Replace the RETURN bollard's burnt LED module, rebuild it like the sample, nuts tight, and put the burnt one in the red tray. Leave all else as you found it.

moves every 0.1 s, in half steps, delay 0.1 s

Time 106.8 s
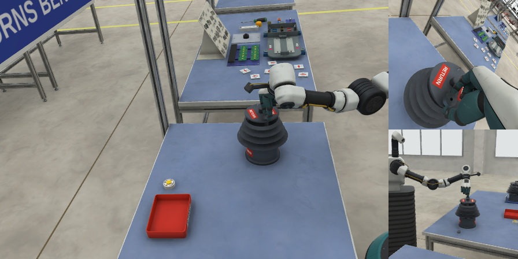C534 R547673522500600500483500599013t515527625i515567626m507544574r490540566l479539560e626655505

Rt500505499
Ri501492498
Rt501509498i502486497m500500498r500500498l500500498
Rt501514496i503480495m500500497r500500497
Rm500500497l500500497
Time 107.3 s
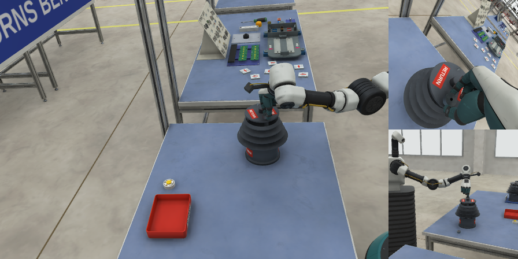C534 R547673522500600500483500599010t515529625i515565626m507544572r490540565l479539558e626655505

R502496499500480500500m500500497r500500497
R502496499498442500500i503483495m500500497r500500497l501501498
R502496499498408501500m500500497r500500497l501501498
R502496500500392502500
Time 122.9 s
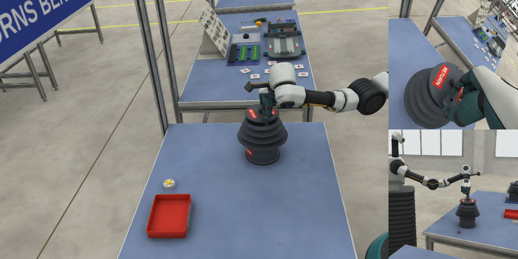C534 R547673522500600500483500599013t516527624i515567626m506544574r490541566l479540560e626655506

Rt500501500i500499499
Rt500505499i501493498m500500499r500500499l500500499
Rt501510497i502488496m500500497r500500497l500500497
Rt501514496i502484495
R504496499500494500500m500500497r500500497
R502496499500462500500m500500497r500500497l501501498
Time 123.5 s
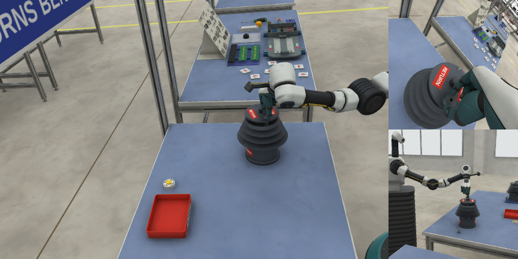C534 R547673523500600500483500599010t515529624i515565625m506544572r490541564l479540557e626655506

R502496499500424500500m500500497l501501498
R502496499500398500500m500500497r500500497l501501498
R502496500500390500500m500500497r500500497l500500498
R502496500500386500500
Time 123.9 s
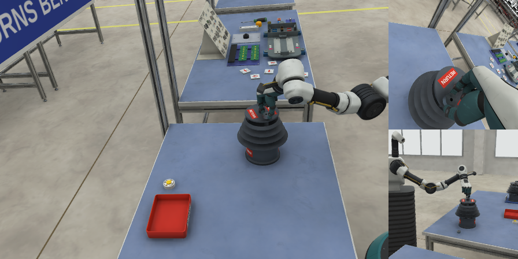C534 R547673522500600500444500583010t515529624i515565625m507544569r490541561l479541555e630665512

R502496499500384500500m500500497r500501497l500500498
R502496499500386500500
R502496499498386500500m500500497l500501498
R502496499498384500500m500501498r499501498
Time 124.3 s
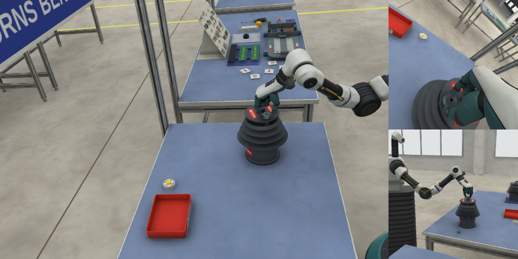C534 R547673522500600501402500521010t515529624i515564625m507544565r490541558l479541553e635671530

R502496500498386500500
R502496500498388500500
R502496500498390500500
R502496500498394500500
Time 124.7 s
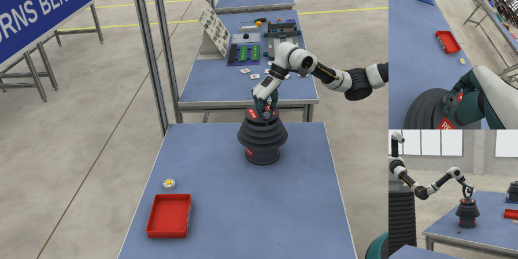C534 R547673522500600501415501447011t516529624i515564625m507545563r490542556l478542551e634664547

R502496500498402500500
R502496500498416500500
R502496499500448500500
hold
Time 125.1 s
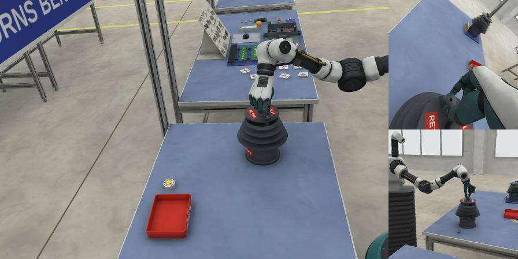C534 R547673522500600500465500406011t517529624i515564625m507545563r490542556l478542551e626652542

R504496501
hold
Rt499513497i502487497m500500499r500501500
R504496501500504500500t499506499i501494499
R504496501500512500500t500499500i500501500m500500501r500499500
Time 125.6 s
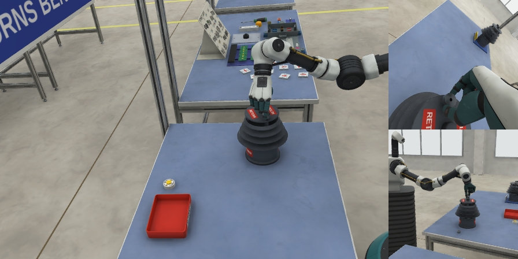C534 R547673522500600500474500403011t517528624i515564625m507545563r490542556l478542551e625649540

R504498501500538500500t500497500i500502500m500500501r500499500
R504498501500572500500t500495500i500504500
R504498499500596500500t500493500i500507500m500499503r500499502l500499502
R505496497500606502500t499495500i500507499m500500506r500499506l500499503
